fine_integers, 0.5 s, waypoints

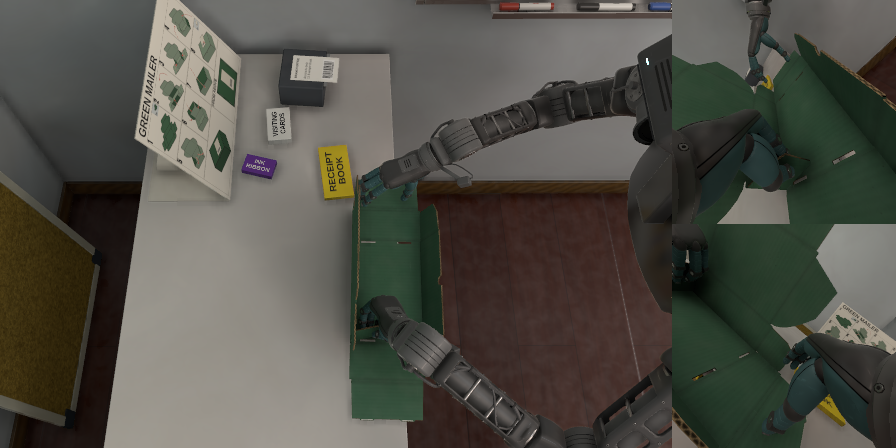R 552 -174 823, 29 7 -95, 92 25 30, 86, tips 15 -4 125, 21 98 125, 4 97 125, -12 99 121. L 583 126 819, 37 3 -93, -16 99 -3, 0, tips 15 -32 122, 21 -44 123, 4 -44 123, -12 -44 120. Base. Camera 662 544 2147, 0 -44 -90, -100 0 0
55178,-17394,82271,17829,23231,3573,8604,1503,-370,12461,2125,9760,12532,389,9708,12531,-1225,9852,12120,58331,12610,81924,-2359,27485,-9,0,1536,-3231,12233,2067,-4385,12331,445,-4352,12310,-1219,-4362,11977,0,0,0

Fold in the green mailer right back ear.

59214,-17594,82076,17581,23456,3629,8619,1488,-376,12460,2122,9696,12527,380,9681,12514,-1227,9834,12122,58324,12754,80864,-2356,27619,13,0,2027,-6902,10349,1734,-2236,11006,542,-3479,11784,-1156,-4150,11869,14,-9,0
